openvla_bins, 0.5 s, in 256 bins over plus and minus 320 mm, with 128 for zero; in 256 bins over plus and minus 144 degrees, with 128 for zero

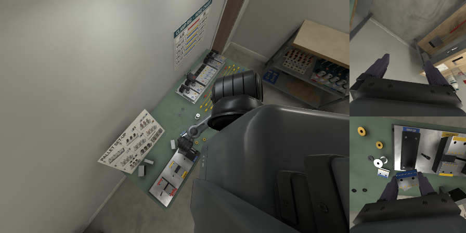R 57 221 817, 0 36 93, -34 88 -34, 51. L -247 663 486, -39 47 79, -3 85 -52, 94. Base. Head -80 69. Camera 998, 0 -36 -93

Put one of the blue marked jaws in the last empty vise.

154 149 131 128 133 140 113 128 128 128 128 128 128 255 128 128 128 128 128
